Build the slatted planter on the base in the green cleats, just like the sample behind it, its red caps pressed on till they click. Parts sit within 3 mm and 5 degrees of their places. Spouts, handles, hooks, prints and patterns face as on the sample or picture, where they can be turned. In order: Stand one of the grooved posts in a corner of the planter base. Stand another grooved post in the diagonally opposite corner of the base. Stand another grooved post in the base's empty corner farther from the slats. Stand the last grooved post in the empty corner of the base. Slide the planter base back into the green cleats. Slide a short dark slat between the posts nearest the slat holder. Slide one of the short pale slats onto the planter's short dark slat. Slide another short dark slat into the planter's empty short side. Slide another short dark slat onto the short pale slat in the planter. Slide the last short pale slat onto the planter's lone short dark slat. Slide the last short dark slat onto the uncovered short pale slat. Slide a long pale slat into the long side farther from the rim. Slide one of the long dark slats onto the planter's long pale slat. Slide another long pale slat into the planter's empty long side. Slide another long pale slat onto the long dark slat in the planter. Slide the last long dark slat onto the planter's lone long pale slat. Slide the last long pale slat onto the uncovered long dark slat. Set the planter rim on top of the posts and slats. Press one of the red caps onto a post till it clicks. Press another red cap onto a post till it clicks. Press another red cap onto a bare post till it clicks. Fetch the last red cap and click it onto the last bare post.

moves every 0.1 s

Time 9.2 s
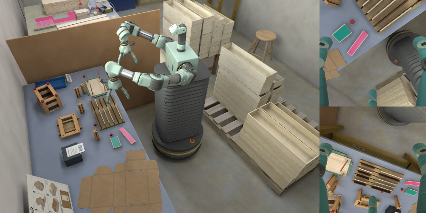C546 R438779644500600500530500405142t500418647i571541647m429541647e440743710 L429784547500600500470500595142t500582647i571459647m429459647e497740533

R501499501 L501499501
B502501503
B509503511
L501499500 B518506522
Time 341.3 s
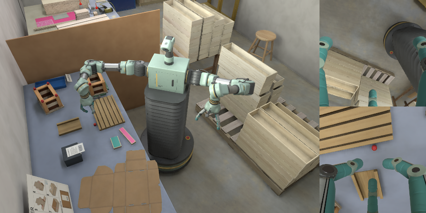C546 R377821548505600507468509405041t500472647i524514646m475514647e375771613 L581783493500600500400500503142t500582647i571459647m429459647e638748528

R500531500514513490500
R500531501515513490500
R500531501515513491500
R500531501516512492500
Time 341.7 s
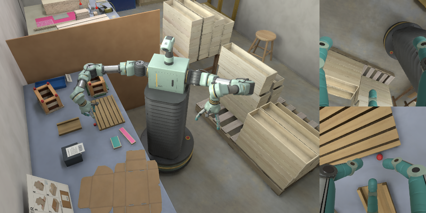C546 R377832548520595523457529415041t500472647i524514646m475514647e376774605 L581783493500600500400500503142t500582647i571459647m429459647e638748528

R501531501516512493500
R501531500517511493500
R501531501517511493500
R500530501516511493500
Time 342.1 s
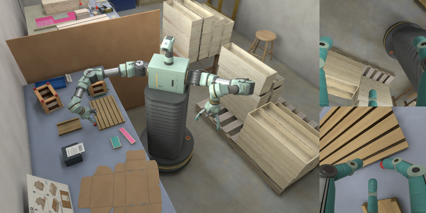C546 R377843548533587537450549429041t500472647i524514646m475514647e378778593 L581783493500600500400500503142t500582647i571459647m429459647e638748528

R500525501513509495500
R501518501510507496500
R501509501
R501503501
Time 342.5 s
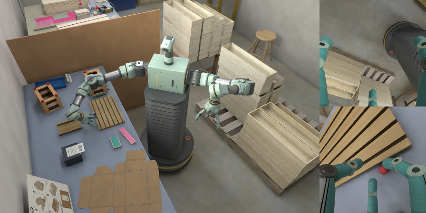C546 R378850548541579545447561441041t500472647i524514646m475514647e380783584 L581783493500600500400500503142t500582647i571459647m429459647e638748528

hold
hold
R500503501
R500507502
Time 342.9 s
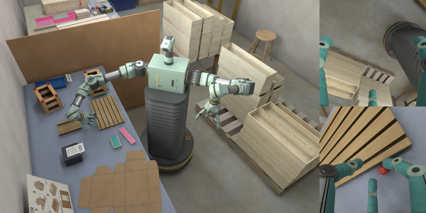C546 R377851549542579545447561442041t500472647i524514646m475514647e381783584 L581783493500600500400500503142t500582647i571459647m429459647e638748528

R500513502
R501515501
R501514501
R501510501
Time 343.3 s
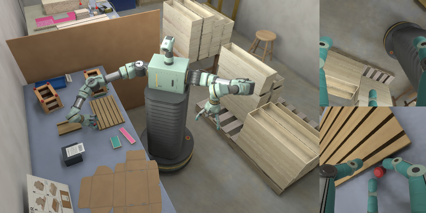C546 R377856549542579545447562442041t500472647i524514646m475514647e381786583 L581783493500600500400500503142t500582647i571459647m429459647e638748528

R501505501
hold
R501500501
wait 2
Rm500501500
Ri492495500
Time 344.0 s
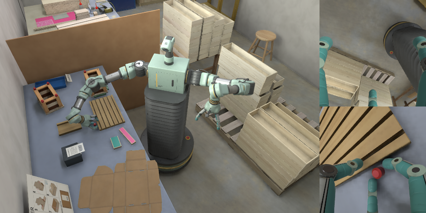C546 R377858549542579545447561441040t500472647i524514646m476514647e382787582 L581783493500600500400500503142t500582647i571459647m429459647e638748528

Ri491495500m511495500
hold
hold
Ri499499500
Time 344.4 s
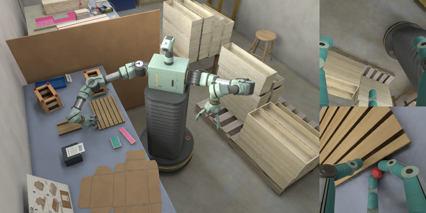C546 R377858549542579545447561441029t500472647i517510647m484510647e382787582 L581783493500600500400500503142t500582647i571459647m429459647e638748528

hold
Ri497500500
Ri496500500
Ri494500499
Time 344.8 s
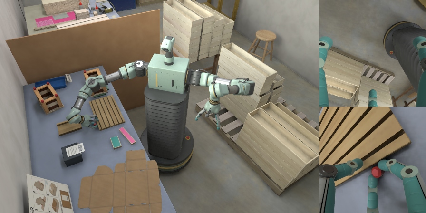C546 R378858549542579545447561441028t500472647i518509647m484509647e382787582 L581783493500600500400500503142t500582647i571459647m429459647e638748528

Ri494500498
Ri494501497
hold
hold
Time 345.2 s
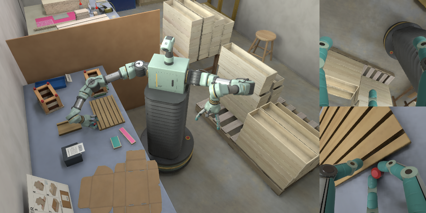C546 R377858549542579545447561441028t500472647i516510647m483509648e382787582 L581783493500600500400500503142t500582647i571459647m429459647e638748528

R501489501
R500477501501499500500
R497462503500494500500
R494453505500487500500
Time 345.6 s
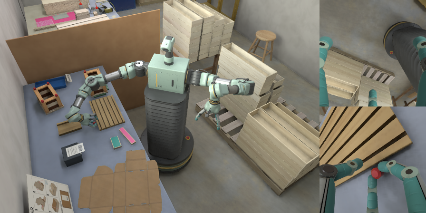C546 R377852549541579546448562441028t500472647i515510646m483509648e381784583 L581783493500600500400500503142t500582647i571459647m429459647e638748528

R486449511500481500500
R480448516500478500500
R473450520501477500500
R472451521500477500500
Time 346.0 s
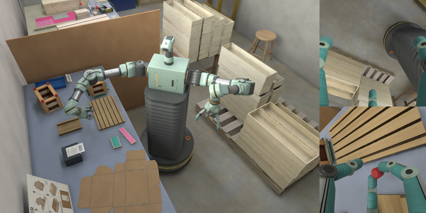C546 R371835554529579554463561430028t500472647i515511646m483509648e380771586 L581783493500600500400500503142t500582647i571459647m429459647e638748528

R474456519501479500500
R478462517500482500500
R484472512501487500500
R489481509501491500500
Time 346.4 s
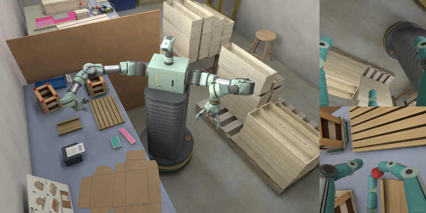C546 R362822560516579559480561423028t500472647i515511646m483509648e380760589 L581783493500600500400500503142t500582647i571459647m429459647e638748528

R495489505
R498495503500498501500
hold
hold
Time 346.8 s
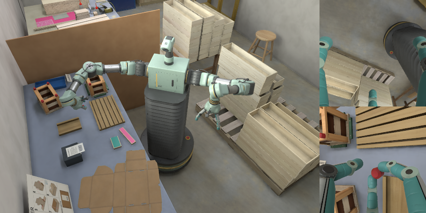C546 R360819561513579560483561423028t500472647i515511646m483509648e380758589 L581783493500600500400500503142t500582647i571459647m429459647e638748528

R501499501500500500500
B500500499
B499502492
B497506480
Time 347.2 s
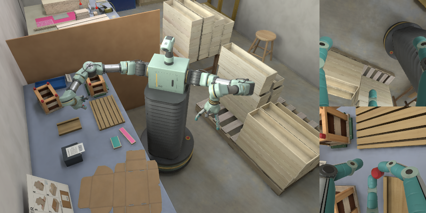C546 R360820563514579560482562423028t500472647i515511646m483509648e380758590 L580783492500600500400500504142t500582647i571459647m429459647e638748527

B495512463
R502497502 B493516449
B491520437
B490522429
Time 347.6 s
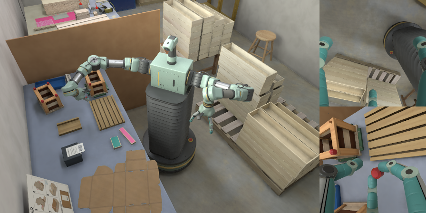C546 R362819583521579558473562426028t500472647i515511646m483509648e385758609 L572783487500600500401500516142t500582647i571459647m429459647e633748514

B490524422
B490524420
B490524422
B490522427
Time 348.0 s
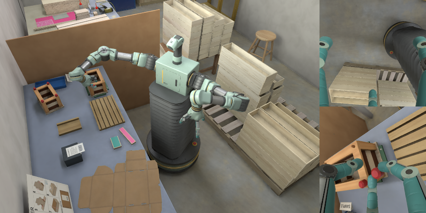C546 R372819623534579551456562435028t500472647i515511646m483509648e399758639 L553783479500600500408500539142t500582647i571459647m429459647e620748493

B491520435
B493516447
B495512461
B497507477
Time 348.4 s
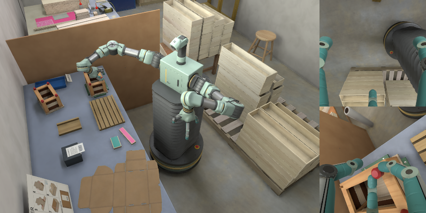C546 R382819645541579546447561441028t500472647i515511646m483509648e412758659 L541783477500600500414500551142t500582647i571459647m429459647e608748480

hold
hold
hold
hold
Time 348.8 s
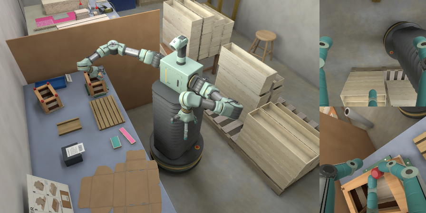C546 R382819646541579546447562442028t500472647i515511646m483509648e414758660 L540783477500600500415500552142t500582647i571459647m429459647e607748479

hold
hold
hold
hold
R501503501
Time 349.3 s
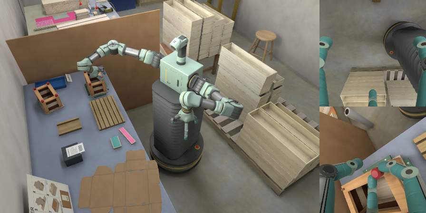C546 R382819646541579546447562442028t500472647i515511646m483509648e414758660 L541783477500600500414500552142t500582647i571459647m429459647e607748479

R501506501
R502508502
R502506501499500500500
hold
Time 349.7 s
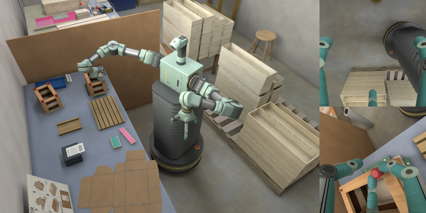C546 R382821646541579546447562442028t500472647i515511646m483509648e414760661 L541783477500600500414500552142t500582647i571459647m429459647e607748479

hold
hold
R501504500
R501509500500500501500
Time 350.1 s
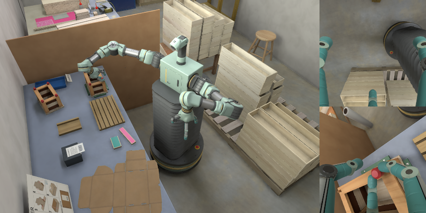C546 R383823646541579545447561441028t500472647i515511646m483509648e413761661 L541783477500600500414500552142t500582647i571459647m429459647e607748479

R501511500
R501509501
R501506501
R501505501
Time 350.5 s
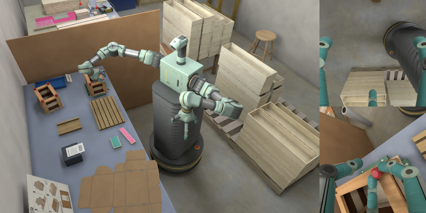C546 R383827646541579545447561441028t500472647i515510646m483509648e413763661 L541783477500600500414500552142t500582647i571459647m429459647e607748479

hold
hold
R501500501
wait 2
Rt500502500i510506500m492505500
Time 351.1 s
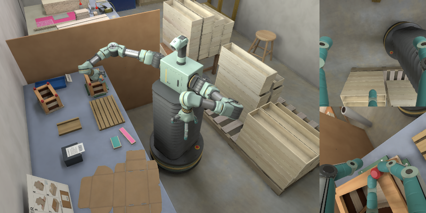C546 R383827646541579545446561441028t500472647i515510646m483508647e413764661 L541783477500600500414500552142t500582647i571459647m429459647e607748479

Ri509505499m490506500
Ri508505498m490506499
Ri504502500m491506500
Ri500500501m493506502
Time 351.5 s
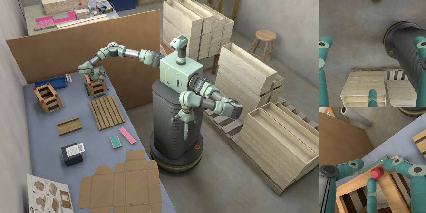C546 R383827646541579545446561441039t500474647i524515645m475512646e413764661 L541783477500600500414500552142t500582647i571459647m429459647e607748479

Rm497506504
Ri498499501m503503503
Rm508502503
Ri499499500m510502502
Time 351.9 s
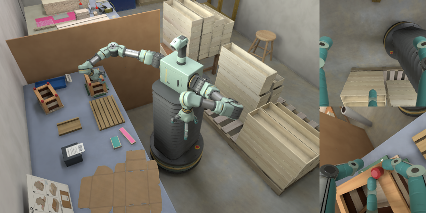C546 R382827646540579545446561441035t500474647i523514646m478511648e413764661 L541783477500600500414500552142t500582647i571459647m429459647e607748479

Rm509503501
Rm506505500
Rm500507499
Rm494509498
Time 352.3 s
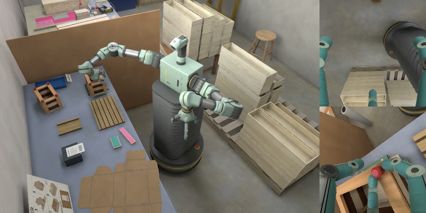C546 R382827646541579545446561442032t500474647i522514646m483511647e413764661 L541783477500600500414500552142t500582647i571459647m429459647e607748479

R502500500500500500500m493508498
R501498500t500504500i499499501m501499500
R501492500t500505500i498498501m502497501
R501484501t500505500i497498501m501497501
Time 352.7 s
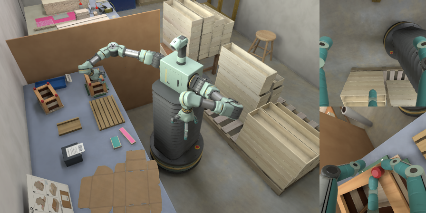C546 R382826646541579545446561442030t500478647i521513647m482511647e413763661 L541783477500600500414500552142t500582647i571459647m429459647e607748479

R502484501495500504500t500505500i496497500m504497500
R502488501490500509500t500505500i495497500m504497500
R502495501485500513500t500505500i495497500
R502496502483500514500t500505500i495497500m504497500
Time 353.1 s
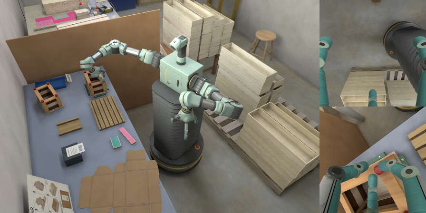C546 R382823646534586538442551437020t500483647i517510647m485508647e416762669 L541783477500600500414500552142t500582647i571459647m429459647e607748479

R502497502482500515500t500505500i495497500m505497500
R501497501482500515500t500505500i495497500
R501498501482500515500t500505500i495497500m505497500
R502498501482500515500t500505500i495497500m505497500
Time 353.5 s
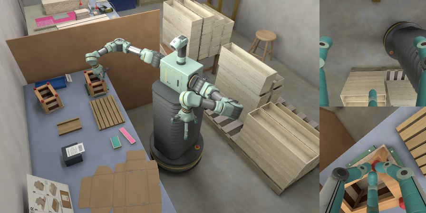C546 R382823645517597519435525428008t500489647i511507647m490506647e422768684 L541783477500600500414500552142t500582647i571459647m429459647e607748479

R502498501483500514500t500505500i495497500m505497500
R502497501485501513500t500506500i495497500m505497500
R502498501490500509500t500503499i496498499m502499499
R502500500t500505497i494496496m507496496
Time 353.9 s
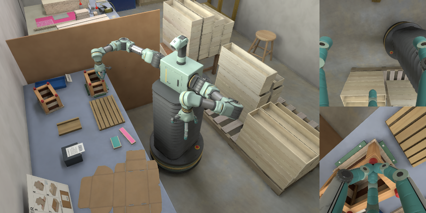C546 R382823645500600501432501426000t500493648i507505648m493504648e429772695 L541783477500600500414500552142t500582647i571459647m429459647e607748479

R501503500498500501500t500506497i493496496m508495496
R501506500
R501508500
R501511501
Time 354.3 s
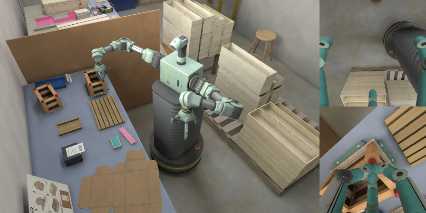C546 R382824645499600499432499426000t500493648i507503647m494503648e430773696 L541783477500600500415500552142t500582647i571459647m429459647e607748479

R501514502
R501517502t500508496i491496496m510495495
R501518502
hold
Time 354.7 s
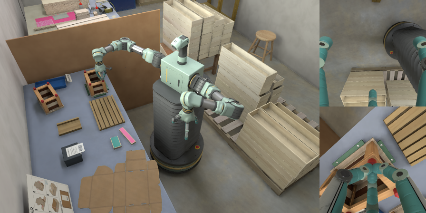C546 R382824645498600499432498426000t500492647i506503647m493503648e430773696 L542783477499600500415499552142t500582647i571459647m429459647e607748479

hold
hold
R501507503t500507496i493497496m509496495
R501499503t500500498i500501498m501501497
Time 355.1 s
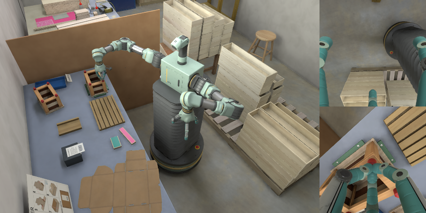C546 R382824645499600500432499426000t500492647i506503646m493503647e430773696 L541783477500600500414500552142t500582647i571459647m429459647e606748479

R501496502t500490499i509506500m492506499
Rt500487500i512508501m488508500
R503499502
R503504501t500494500
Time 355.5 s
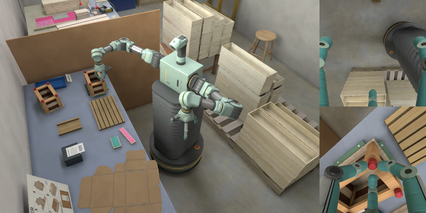C546 R382824645500600500432500426024t500480647i517510647m483510647e430773696 L540783477500600500414500552142t500582647i571459647m429459647e607748479

R502510501
R501513500
R501510500
hold
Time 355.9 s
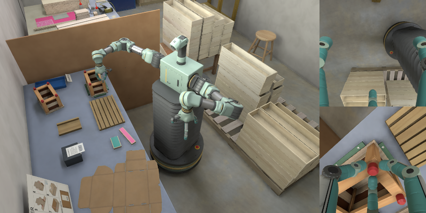C546 R382828645500600500432500426027t500479646i519511647m481511647e430773696 L540783477500600500414500552142t500582647i571459647m429459647e607748479

hold
hold
Rt500504500i495497499m505497499
Rt500505500
